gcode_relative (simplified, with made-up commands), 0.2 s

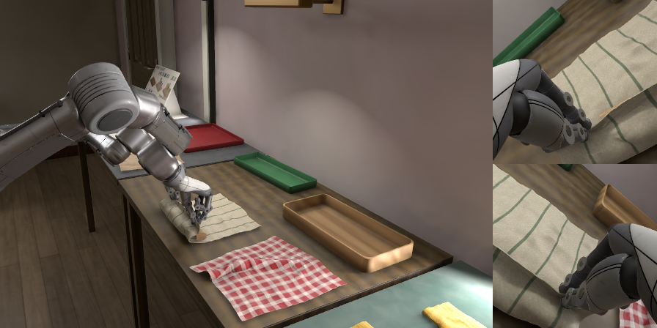R 667 -112 60, 1 -1 -100, 100 -1 1, 0, tips 17 44 136, 26 54 136, 7 53 135, -11 47 60. L 669 78 59, 0 0 -100, -100 0 0, 0, tips 18 -46 135, 27 -54 136, 8 -53 134, -11 -47 60. Base. Camera 247 -1166 626, 45 83 -34, 88 -48 1

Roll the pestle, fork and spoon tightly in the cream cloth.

T1 G91 G1 X10.0 Y-0.7 Z-11.3 A0.0 B0.4 C-0.1 S0.0
T2 G91 G1 X9.5 Y0.0 Z-11.8 A0.0 B0.2 C0.0 S0.0
